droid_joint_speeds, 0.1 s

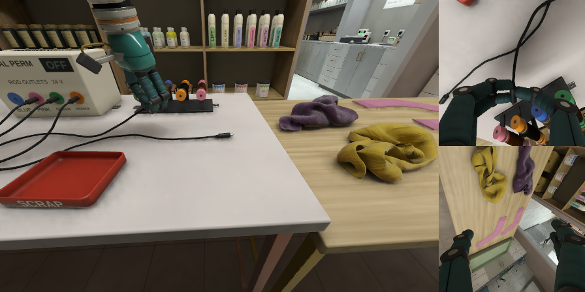R joints 1 125 22 132 -104 58 -139, 452 -339 280, 70 -15 -70, 67 49 56, 126, tips 0 -75 146, 12 74 147, -12 74 147. L joints 95 67 -92 104 84 -66 -59, 506 234 55, 19 1 -98, 46 88 10, 3, tips 0 13 129, 12 -7 130, -12 -7 131. Torso joints 475. Base. Head 11 35. Camera 194 17 193, 80 15 -58, 19 -98 0

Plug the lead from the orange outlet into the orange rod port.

[0.01, 0.00, 0.00, 0.00, 0.00, 0.01, 0.00, 0.00, 0.000, 0.000, 0.000, 0.000, 0.000, 0.000, 0.000, 0.000, 0.000, 0.04, -0.26, 0.08, -0.23, 0.17, -0.14, 1.08, 1.00, 0.000, 0.000, 0.000, 0.000, 0.000, 0.000, 0.000, 0.000, 0.000, -0.001, 0.000, 0.000, 0.00, 0.00, 0.00]
